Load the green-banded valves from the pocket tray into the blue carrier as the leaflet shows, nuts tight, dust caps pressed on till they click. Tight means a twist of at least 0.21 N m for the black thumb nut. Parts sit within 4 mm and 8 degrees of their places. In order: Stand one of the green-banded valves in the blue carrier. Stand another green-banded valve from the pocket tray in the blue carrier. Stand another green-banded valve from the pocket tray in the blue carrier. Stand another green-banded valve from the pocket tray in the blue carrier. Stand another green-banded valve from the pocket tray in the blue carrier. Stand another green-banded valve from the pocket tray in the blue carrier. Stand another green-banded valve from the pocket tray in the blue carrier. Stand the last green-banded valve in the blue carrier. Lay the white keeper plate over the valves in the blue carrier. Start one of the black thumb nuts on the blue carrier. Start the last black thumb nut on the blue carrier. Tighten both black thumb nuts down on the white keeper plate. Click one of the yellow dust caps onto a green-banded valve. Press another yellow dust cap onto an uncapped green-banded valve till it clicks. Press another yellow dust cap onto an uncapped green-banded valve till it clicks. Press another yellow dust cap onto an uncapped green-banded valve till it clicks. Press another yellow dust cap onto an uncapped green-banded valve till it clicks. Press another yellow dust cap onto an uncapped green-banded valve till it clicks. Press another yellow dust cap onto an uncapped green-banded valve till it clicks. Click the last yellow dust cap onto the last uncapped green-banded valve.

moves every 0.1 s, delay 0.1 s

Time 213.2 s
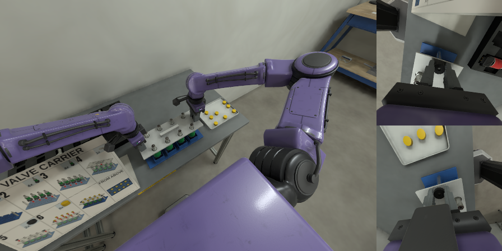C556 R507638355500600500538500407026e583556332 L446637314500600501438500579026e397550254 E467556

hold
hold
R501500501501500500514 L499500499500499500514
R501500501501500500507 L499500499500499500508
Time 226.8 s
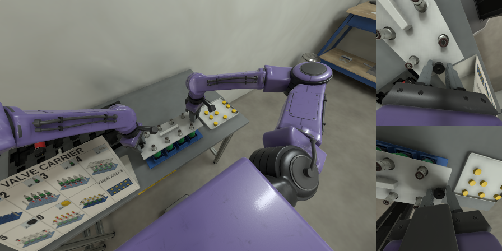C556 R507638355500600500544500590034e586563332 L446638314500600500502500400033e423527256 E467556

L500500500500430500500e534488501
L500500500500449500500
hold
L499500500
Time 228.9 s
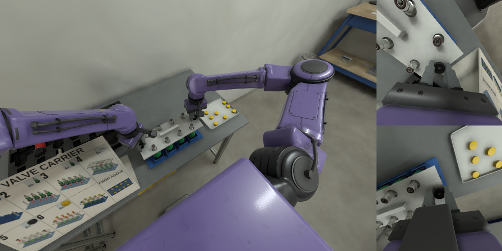C556 R507638355500600500597500522027e585561332 L446638314499600501446500416026e414532256 E467556

R500500501500554500500 L500501498499577500500
R500500501500555500500e499496500 L500501498499577500500e470528498
R501500500500555500500 L500501498499577500500
R500500499500555500500 L499501498499578500500e476530498
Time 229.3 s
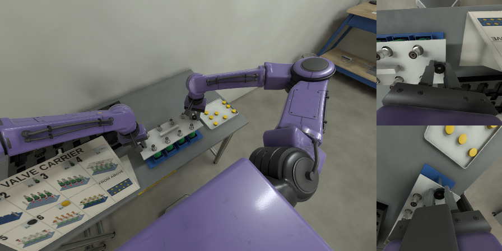C556 R507638355500600500593500464026e584560332 L446638314500600500401500485026e405540255 E467556

R500500499500555500500 L499501498499579500500
R500500499500547500500 L499501499500567500500e482527498
R500500500500531500500 L499501500500543500500
L499501500500521500500
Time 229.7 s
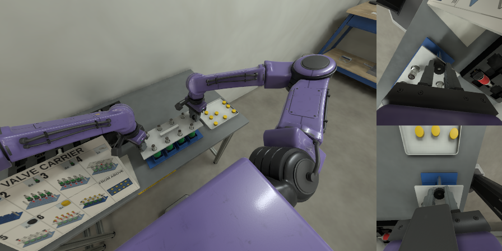C556 R507638356500600500563500422026e584558332 L446638314500600500417500555027e399548254 E467556

hold
hold
hold
L500501500500514500500
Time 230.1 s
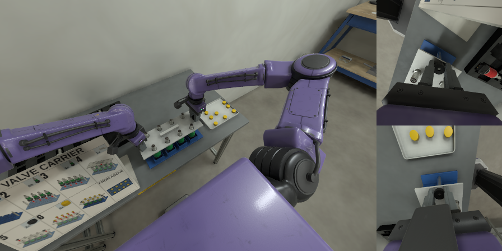C556 R507638356500600500560500420026e584558332 L446638314500600500420500560027e398549254 E467556

L500501500500524500500
L500501500500524500500
hold
hold
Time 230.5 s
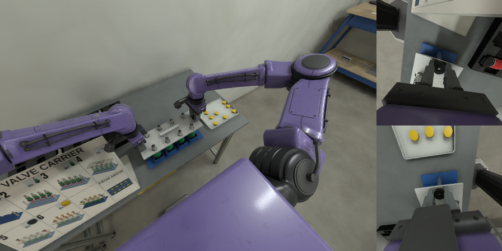C556 R507638356500600500560500420026e584558332 L446638314500600500435500576026e397551254 E467556

hold
hold
L500501499500501500514
L500501499500501500508
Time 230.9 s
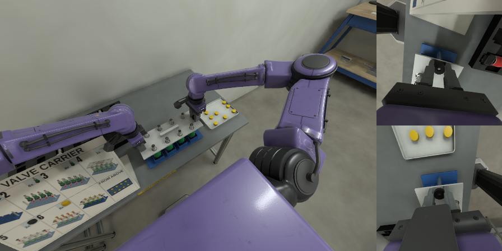C556 R507638356500600500560500420026e584558332 L446638314500600500436500577038e397551254 E467556

hold
hold
L500499500500497500500
L500499500500478500500e504494501
L500500500500457500500
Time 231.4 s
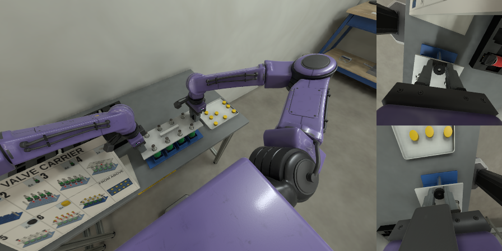C556 R507638356500600500560500420026e584558332 L446638314500600500435500576034e397550254 E467556

L500500500500440500500e513481503
L500500500500432500500
L500499500500430500500e518477503
L500499500500429500500
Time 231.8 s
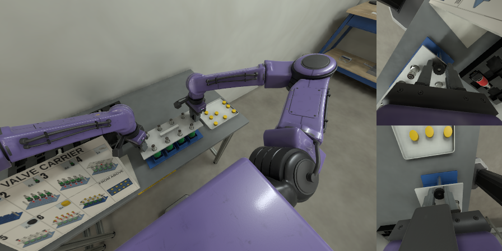C556 R507638356500600500560500420026e584558332 L446638314500600500403500523034e402543255 E467556

L500499500500429500500e521477502
L499500500500429500500
L499500500500429500500
L499500500500430500500e527478502
